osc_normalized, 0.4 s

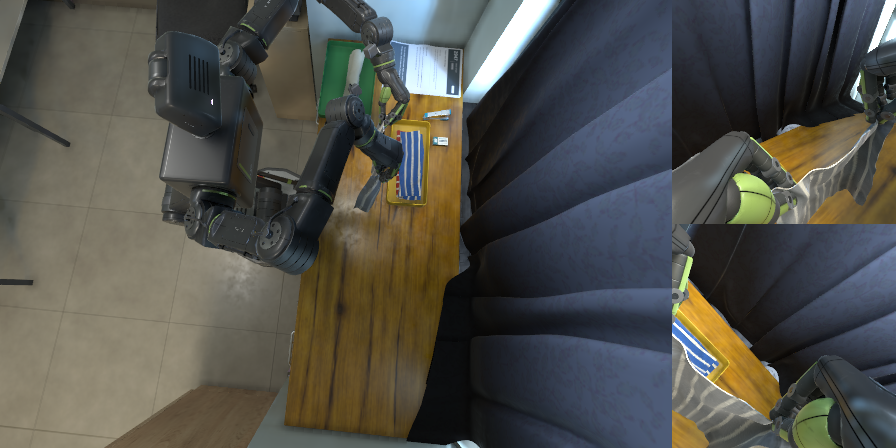R 459 -44 1104, -1 -28 -96, 100 1 -2, 0, tips 14 42 124, 21 50 125, 3 51 127, -12 47 122, -27 49 109. L 466 118 1049, -25 -63 -73, -93 37 0, 0, tips 14 -43 124, 21 -52 126, 4 -49 125, -13 -46 122, -28 -49 110. Base. Camera 367 -360 1922, -2 20 -98, 100 8 0

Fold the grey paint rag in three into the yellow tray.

[0.011, 0.132, -0.048, 0.229, -0.005, 0.082, 1.00, 0.000, 0.000, 0.000, 0.000, 0.000, 0.000, 0.000, 0.000, 0.000, 0.000, 0.000, 0.000, 0.000, 0.000, 0.000, 0.015, 0.190, 0.076, 0.364, -0.125, 0.057, 1.00, 0.000, 0.000, 0.000, 0.000, 0.000, 0.000, 0.000, 0.000, 0.000, 0.000, 0.000, 0.000, 0.000, 0.000, 0.000, 0.000, 0.000, 0.000]
